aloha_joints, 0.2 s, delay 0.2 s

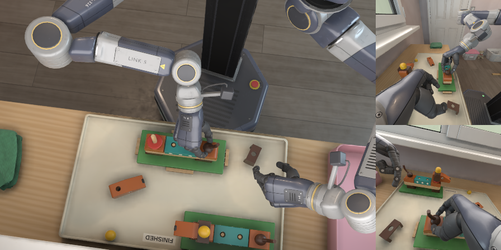R joints 15 88 -100 113 40 -71 121, 422 82 129, 2 43 -90, 100 -4 0, 13, tips 15 27 124, 15 64 125, 7 45 63, -10 43 56, -22 42 51. L joints 62 81 -79 73 128 -93 -33, 435 241 191, -51 -30 -80, -50 87 0, 25, tips 15 -19 124, 15 -75 126, 6 -43 74, -10 -40 66, -21 -39 60. Torso joints 459. Base. Camera 645 103 1053, -27 -9 -96, -33 94 0
[1.074, 1.407, -1.386, 1.282, 2.237, -1.625, -0.568, 0.26, 0.015, -0.019, 0.124, 0.015, -0.075, 0.126, 0.006, -0.043, 0.074, -0.010, -0.040, 0.066, -0.021, -0.039, 0.060, 0.265, 1.540, -1.753, 1.973, 0.695, -1.231, 2.112, 0.13, 0.015, 0.027, 0.124, 0.015, 0.064, 0.125, 0.007, 0.045, 0.063, -0.010, 0.043, 0.056, -0.022, 0.042, 0.051, 0.459, 0.000, 0.000, 0.000]

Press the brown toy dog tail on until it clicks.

[1.074, 1.407, -1.386, 1.282, 2.237, -1.625, -0.568, 0.26, 0.015, -0.019, 0.124, 0.015, -0.074, 0.126, 0.006, -0.043, 0.074, -0.010, -0.040, 0.066, -0.021, -0.039, 0.060, 0.266, 1.534, -1.757, 1.978, 0.682, -1.233, 2.121, 0.20, 0.015, 0.022, 0.124, 0.015, 0.069, 0.126, 0.007, 0.045, 0.063, -0.010, 0.042, 0.056, -0.022, 0.042, 0.050, 0.459, 0.000, 0.000, 0.000]
